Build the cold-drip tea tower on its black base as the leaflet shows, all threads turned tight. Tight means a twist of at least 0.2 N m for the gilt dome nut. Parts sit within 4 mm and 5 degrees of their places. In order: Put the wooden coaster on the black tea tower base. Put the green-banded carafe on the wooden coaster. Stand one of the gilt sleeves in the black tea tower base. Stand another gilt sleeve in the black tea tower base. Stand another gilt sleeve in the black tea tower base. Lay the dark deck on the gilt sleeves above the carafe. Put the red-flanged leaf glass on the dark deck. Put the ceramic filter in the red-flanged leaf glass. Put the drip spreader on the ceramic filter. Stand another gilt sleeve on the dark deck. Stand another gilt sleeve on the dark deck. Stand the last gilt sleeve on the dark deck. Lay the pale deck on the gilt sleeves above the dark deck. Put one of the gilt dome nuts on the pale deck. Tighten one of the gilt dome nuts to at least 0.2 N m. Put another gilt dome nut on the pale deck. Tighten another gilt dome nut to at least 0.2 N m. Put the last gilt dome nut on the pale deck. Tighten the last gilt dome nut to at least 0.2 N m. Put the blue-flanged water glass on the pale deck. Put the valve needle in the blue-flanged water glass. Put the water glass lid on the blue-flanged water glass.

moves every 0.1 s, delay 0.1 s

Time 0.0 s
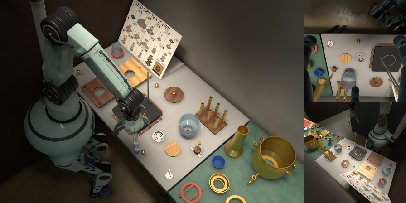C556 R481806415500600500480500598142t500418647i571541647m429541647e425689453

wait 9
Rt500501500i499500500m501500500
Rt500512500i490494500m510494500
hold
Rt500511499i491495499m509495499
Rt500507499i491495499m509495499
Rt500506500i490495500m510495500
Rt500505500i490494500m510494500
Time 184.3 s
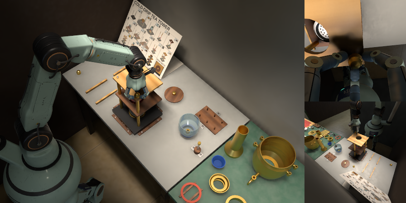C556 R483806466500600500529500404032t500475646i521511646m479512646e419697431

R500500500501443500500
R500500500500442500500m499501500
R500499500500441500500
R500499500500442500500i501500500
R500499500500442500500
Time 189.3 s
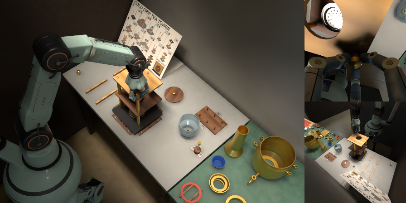C556 R484806466500600500531500405020t500482645i515509645m485510645e419697431

R499500500500559500500
R500499500500560501500
R500500501500559500500
R500500501500555500500
R500499501500534500500
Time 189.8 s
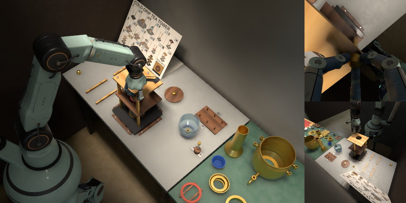C556 R483806466500600500429500429020t500482645i515509645m485510645e419697431

R500500501500512500500
hold
hold
R500499501500497500500t500510496i488493494m511490494
R500499501500494500500t500503499i496497498m504497498
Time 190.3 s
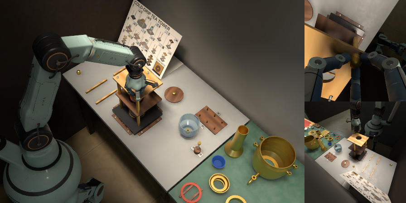C556 R483806466500600500423500436020t500482646i515509646m485510645e419697431

R500500501500490500500t500499500i501500500m499501500
R500500501500483500500t500497500i503501500m498502500
R500500500500466500500t500495500i504502500m496502500
R500500500500450500500m497502500
R500500500500443500500t500498500m498501500
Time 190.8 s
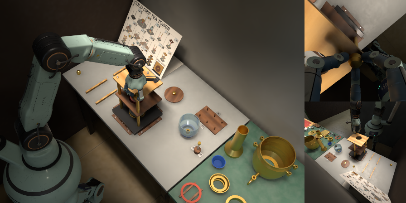C556 R483806466500600500464500407029t500477646i519512646m481512646e419697431

R500500500500442500500t500498500i503501500m498501500
R500500500500442500500
R500500500500442500500m498501501
R500500500500442500500t500499501i502501501m498501501
R500500500500442500500
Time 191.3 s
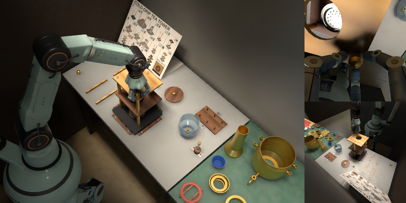C556 R483806466500600500567500426034t500475646i522513646m479513646e419697431

R500500500500443500500
R500500500500442500500t500499500
R500500500500442500500
R500500500500443500500
R500500500500442500500
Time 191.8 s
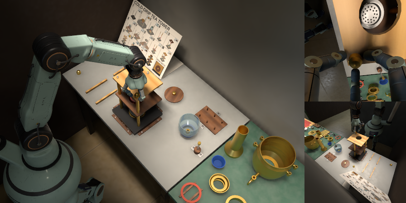C556 R483806466500600500596500527036t500474647i523513647m478513646e419697431

R500500500500442500500
R500500500500442500500
R500500500500442500500
R500500500500442500500
R500500500500442499500
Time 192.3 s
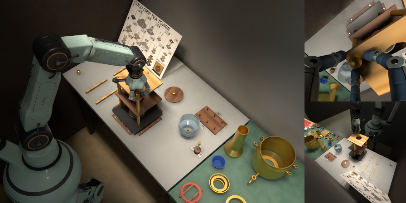C556 R483806466500600500520500598036t500473647i523513647m478513646e419697431

R500500500500442499500
R500500500500441500500
R500500500499442500500
R500500500500443499500
R500500500500442499500
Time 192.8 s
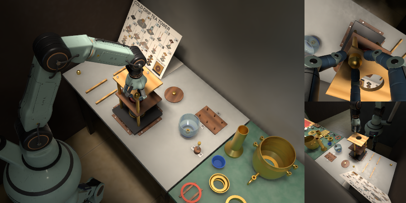C556 R483806466500600500422500563036t500473647i523513647m478513646e419697431

R500500500500441500500
R500500500500441500500
R500500500500446500500
R500500500500466499500
hold
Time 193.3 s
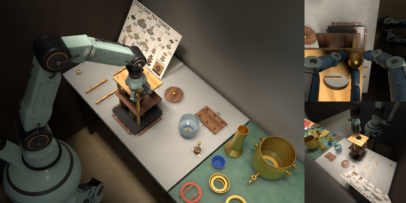C556 R483806466500600500404500473036t500473647i523513647m478513646e419697431

R500500500500498500500
hold
hold
R500500500500504500500t500505500i495497500m504497500
R500500500500507500500
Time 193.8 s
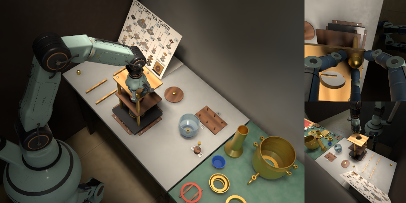C556 R483806466500600500404500473035t500474647i522513647m478513646e419697431

R500500500500509500500t500505500i495497500
R500500500500514500500t500505500i496498500m504498500
R500500500500526500500t500504499i495497498m504497499
R500500500500539500500t500508496i488493494m511494495
R500500500500548500500t500512494i483490490m516491491
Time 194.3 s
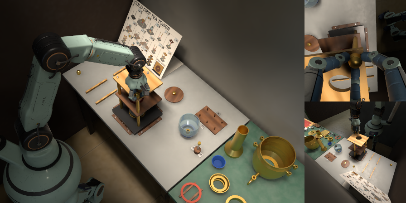C556 R483806466500600500401500515022t500481646i516509646m484510646e419697431

R500500500500552500500t500513494i482490490m517489490
R500499500500555501500t500513494
R500499500500555501500m515489491
R501499500500555500500
R500499500500554500500
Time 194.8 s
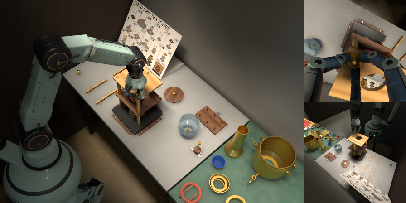C556 R483807466500600500460500592020t500482646i515509646m485510646e419697431

R500499500500555500500
R500499500500556500500
R500499500500554500500
R500499499501554500500m514488491
R500499499501555500500
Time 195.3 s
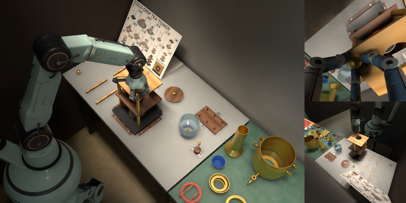C556 R483807466500600500559500581020t500482646i515509646m485510646e419697431

R500499500500555500500
R500499500500555501500
R500499499500555500500
R500499499500554500500
R499499500500554500500
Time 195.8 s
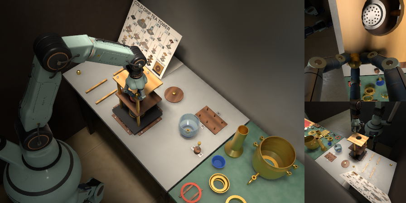C556 R484807466500600500600500490020t500481646i515509646m485509646e419697431

R499499500500555500500
R499499500500555500500
R499499500501555500500
R499499500500555500500
R499499500500555500500i485490491m515488490
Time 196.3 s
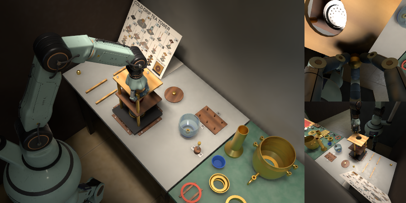C556 R484807466500600500541500409020t500481646i515509646m485509646e419697431

R500499501500554500500
R500499501500555500500
R500499501500555500500
R500499501500555500500
R500499501500551500500
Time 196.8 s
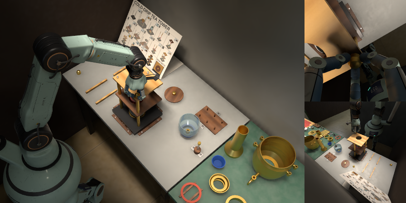C556 R483807466500600500442500418020t500481646i515509646m485509646e419697431

R500499501500531500500
hold
hold
R500499501500500499500m514487490
hold
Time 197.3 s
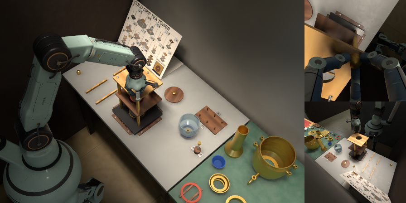C556 R483807466500600500422500437020t500481646i515509646m485509645e419697431

hold
R501499501500497500500t500510495i488493493m511490493
R501499501500494500500t500503498i496497498m504497498
R501499501500490500500t500499500i501500500m499501500
R500499501500483500500t500497500i503501500m498502500
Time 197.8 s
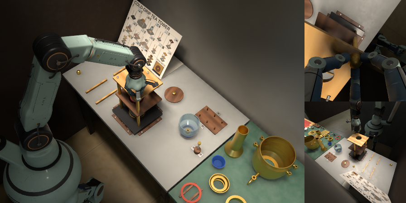C556 R483807466500600500427500431022t500481646i516510646m483509646e419697431

R500500500500466500500t500495500i504501500m497502500
R500500500500450500500t500496500
R500500500500443500500t500498500
R500500500500442500500t500499500i502501500m498501500
R500500500500442500500i502502500m498501500
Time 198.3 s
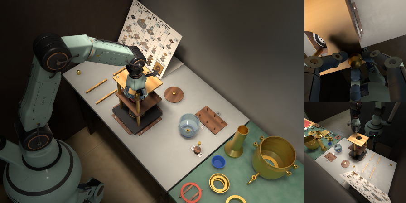C556 R483807466500600500508500400030t500476646i520511646m481511646e419697431

R500500500500443500500t500499501m498501501
R500500500500441500500t500499501m498501501
R500500500500441500500
R500500500500442500500i501500500
R500500500500443500500
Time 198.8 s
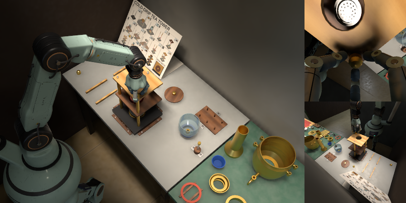C556 R483807466500600500592500462034t500475647i521513646m478513647e419697431

R500500500500443500500
R500500500500442500500
R500500500500441500500
R501500500500442500500
R501500500500443500500
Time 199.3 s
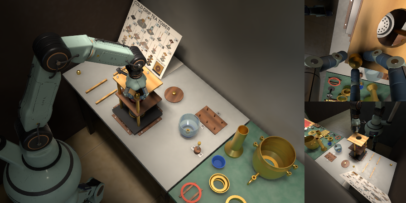C556 R483807466500600500576500565034t500475647i522513646m478513647e419697431

R500500500500442500500
R499500500500442499500
R500500500500441499500
R500500500499442500500
R500500500499442500500
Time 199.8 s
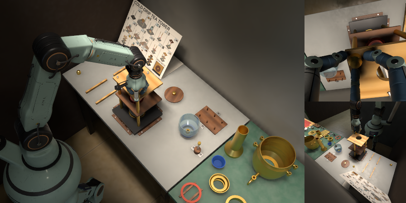C556 R483807466500600500477500597034t500475647i522513646m478513647e419697431

R500500500500441500500
R500500500500441500500
R500500500500443500500
R500500500500443500500
R500500500500442499500
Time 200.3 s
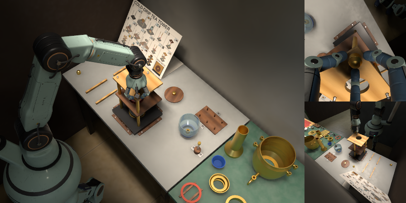C556 R483807466500600500403500524034t500475647i522513646m478513647e419697431

R500500500500445499500
R500500500500467500500
R500500500500489500500
R500500500500498500500
hold
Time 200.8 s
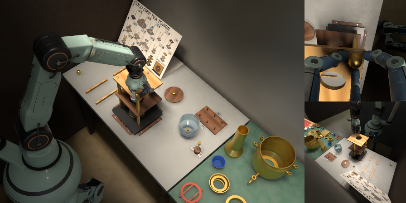C556 R483807466500600500404500471034t500475647i522513646m478513647e419697431

hold
R500500500500503500500t500505500i496498500m504497500
R500500500500506500500
R500500500500510500500t500505500m505497500
R500500500500514500500t500504500i496498500m504498500
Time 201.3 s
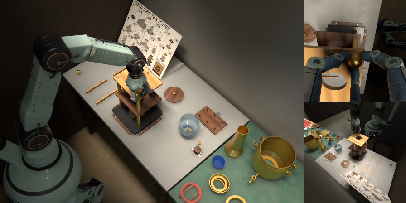C556 R483807466500600500402500480026t500479647i519511646m482510647e419697431

R500500500500526500500t500503499i497499499m503499499
R500500500500539500500t500507497i492495496m509495496
R500500500500548500500t500511494i486492492m514491491
R500500500500552500500t500514493i484490491m517488489
R500500499500554500500
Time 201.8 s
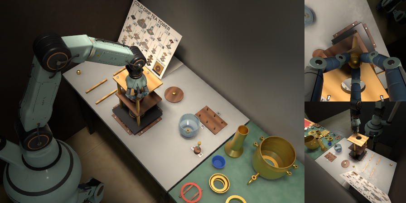C556 R483807466500600500414500551020t500482646i516509645m485510646e419697431

R500499499500555500500i485491492
R500499499500556500500
R500499499501555500500m515488491
R500499500501554500500
R500499500500555501500
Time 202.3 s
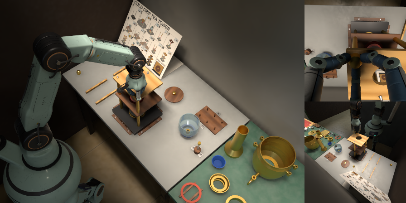C556 R483807466500600500501500600020t500482646i516509645m485510646e419697431

R500499500500555501500m515487490
R500499499500556500500
R499499499500554500500
R499499500500555500500
R499499500500554500500
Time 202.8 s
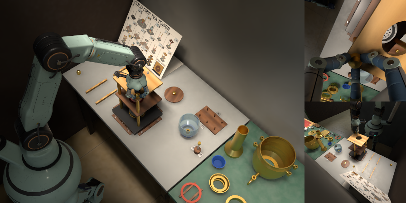C556 R484807466500600500587500550020t500482646i515509645m485510646e419697431

R499499500501554500500
R499499500501555500500m514486490
R500499500500555500500
R500499500500555500500
R499499500500555500500
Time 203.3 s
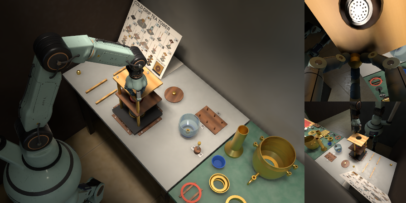C556 R484807466500600500587500451020t500482646i515509645m485509646e419697431

R499499500500555500500
R500499501500556500500
R500499501500555500500
R500499500500555500500
R500500500500555500500
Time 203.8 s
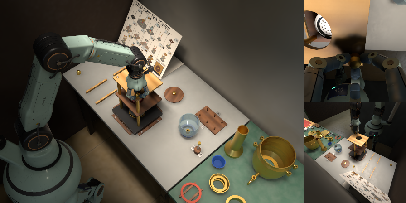C556 R483807466500600500502500400020t500482646i515509645m485509646e419698431

R500499501500555500500
R500499501500554500500
R500500501500551500500
R500499501500531500500
R500499500500512500500
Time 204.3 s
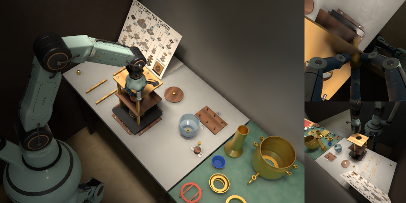C556 R483807466500600500423500436020t500482646i515509645m485509646e419697431

hold
Rt500512494i490492494m512488492
Rt500507497i495495497m507492496
R501499500500498500500t500503499i498498499m502497499
R501499501500495500500t500499500i501501500m499501500
R500500501500490500500t500497500i502501500m498502500
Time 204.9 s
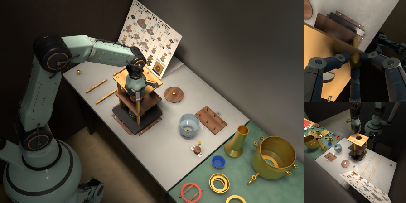C556 R483807466500600500424500436022t500481646i516510645m483509646e419697431

R500500500500483500500t500495500i504501500m497502500
R500500500500467500500
R500500500500452499500t500498500i502501500m498501500
R500500500500445499500t500499500m498501500
R500500500500443500500t500499500i502501501m498501500
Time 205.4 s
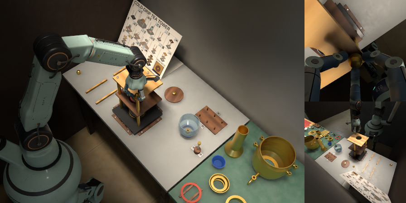C556 R483807466500600500473500404030t500476646i520512646m480511646e419697431

R500500500500443500500m498501500
R500500500500443500500t500499500
R500500500500444500500i501500500
R500500500500444500500
R500500500500443500500
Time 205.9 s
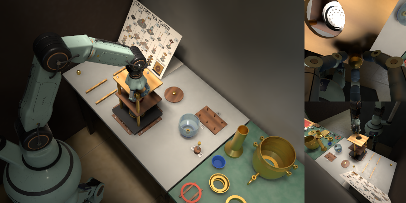C556 R483807466500600500572500431034t500475646i521512646m478512646e419697431

R500500500500444500500
R500500500500443500500
R500500500500442500500
R500500500500443500500
R500500500500443499500
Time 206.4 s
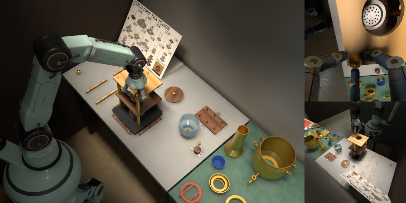C556 R483807466500600500595500531034t500475646i521512646m478512646e419697431

R500500500500444499500
R500499500500444500500
R500500500499443500500
R500500500499443500500
R500500500500443500500
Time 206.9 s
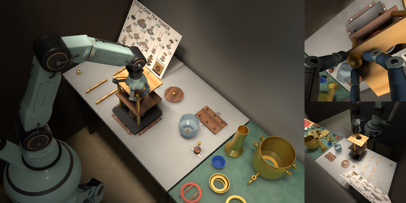C556 R483807466500600500518500598034t500475646i521512646m478512646e419697431

R500500500500444500500
R500500500500444500500
R500500500500444500500
R500500500500444499500
R500500500500443499500
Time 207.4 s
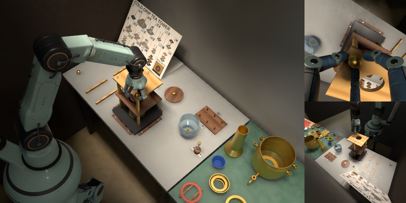C556 R483807466500600500422500563034t500475646i521512646m478512646e419697431

R500500500500443500500
R500500500500447500500
R500500500500467500500
R500500500500489500500
hold
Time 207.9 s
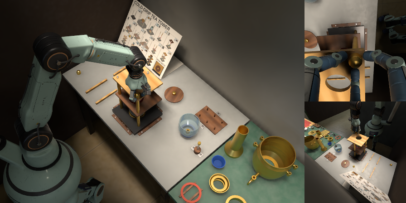C556 R483807466500600500401500485034t500475646i521512646m478512646e419697431

hold
R500500500500503500500t500504500i496498500m504498500
R500500500500506500500
R500500500500509500500t500504500m504498500
R500500500500514500500t500504500i496498500m504498500
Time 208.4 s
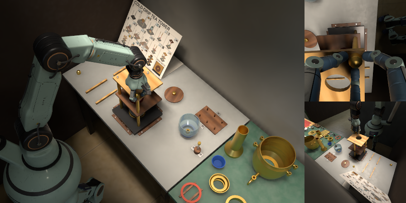C556 R483807466500600500401500489029t500478646i519511646m481511647e419697431

R500500500500526500500t500504500i496498500m504498500
R500500500500539500500t500500501i499500500m501500500
R500500500500548500500t500508496i489494494m511493494
R500500500500552500500t500518490i478487486m522486485
R500500500500555500500t500525485i471483478m529482478
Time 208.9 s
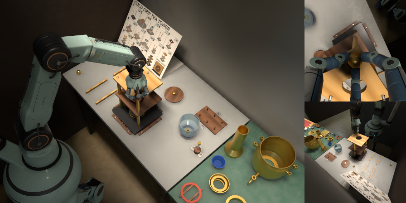C556 R483807466500600500416500554021t500481646i516509646m484510646e419697431

R500499500500556500500i470483478m529482478
R499499500500555500500t500524486i470483478
R499499500500554500500
R499499500501555500500
R499499500501556500500m529484478
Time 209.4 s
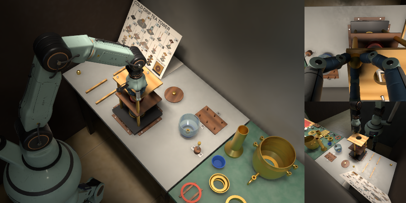C556 R484807466500600500504500600019t500482645i515509645m485508645e419697431

R500499500500555501500
R500499500500555501500
R499499500500555500500
R499499500500555500500
R500499500501555500500
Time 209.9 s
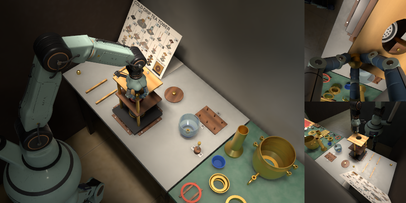C556 R483807466500600500588500547019t500482645i515509645m485508645e419698431

R500499500501554500500
R500499501500548500500
R500499501500542500500
R500499501500536500500
R500499500500531500500
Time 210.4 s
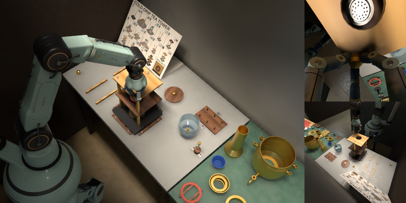C556 R483807466500600500591500459019t500482645i515509645m485508645e419698431

R500499500500526500500
R500499501500523500500
R500499501500521500500
R500499500500519500500
R501499500500517500500
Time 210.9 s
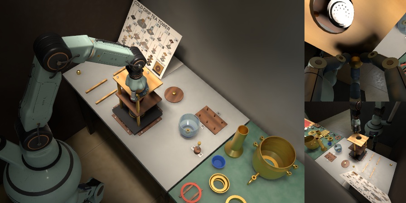C556 R483807466500600500564500423019t500482645i516509645m485508645e419698431

R501499500500516500500
R501499500500516499500
R501499500500516499500
R500499500500516500500
R500499500500515500500
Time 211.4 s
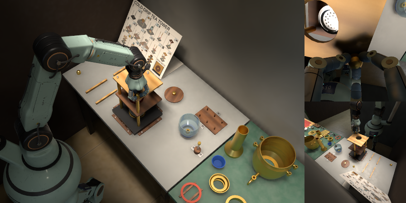C556 R483807466500600500537500407019t500482645i516505645m487511645e419697431

R500499500500515500500t500524486i469489479m526479479
R500498500500516500500m525477479
R500498500500516500500i468492479
R500499499500516500500m524474478
R500499499500516500500i467493479m523474478
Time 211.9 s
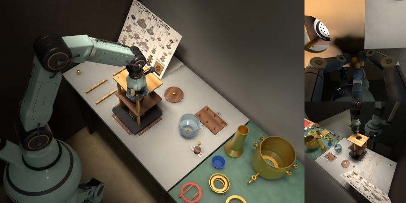C556 R483807466500600500509500400018t500483645i517503645m488513645e420698431

R500498500500516500500
R499498500500516500500i467494479m523472478
R499499500500516500500i466495479m523472478
R499499500500516500500
R499498500500515500500i466496479m522471478
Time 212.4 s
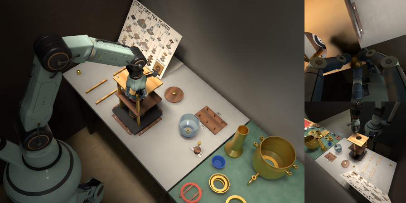C556 R484807466500600500479500402018t500483645i517504645m488513645e420698431

R499498500500512500500
R499499500500508500500t501523486i465497479m522470477
R499499500500506500500
R499498500500506500500t501523486i465498479m521469477
R500500500500499500500
